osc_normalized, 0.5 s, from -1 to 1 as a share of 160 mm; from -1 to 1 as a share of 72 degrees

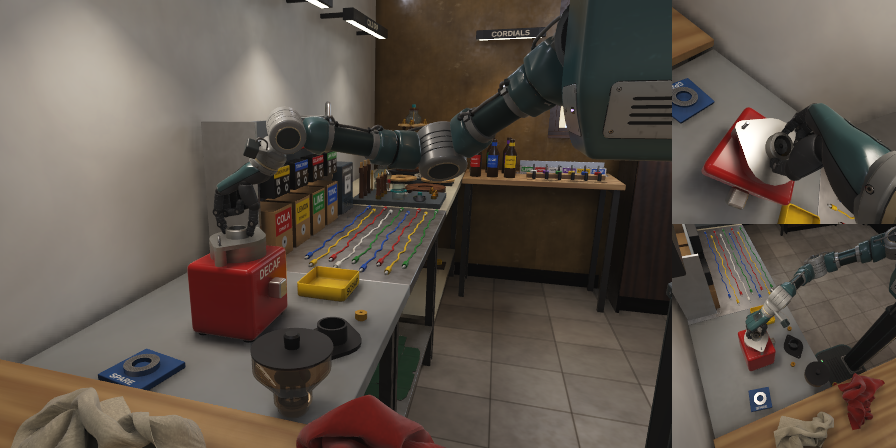R 676 -133 925, 1 1 -100, 100 1 1, 24, tips 15 19 124, 15 73 125, 6 43 67, -10 40 60, -21 40 54. Base. Camera 183 679 1167, 32 -92 -25, -95 -33 -1

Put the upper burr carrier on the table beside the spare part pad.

[0.001, 0.001, 0.101, 0.000, 0.000, 0.000, 0.81, 0.000, 0.000, 0.000, 0.000, 0.000, 0.000, 0.000, 0.007, -0.021, 0.001, 0.010, -0.017, -0.004, 0.008, -0.019, 0.000, 0.000, 0.000]
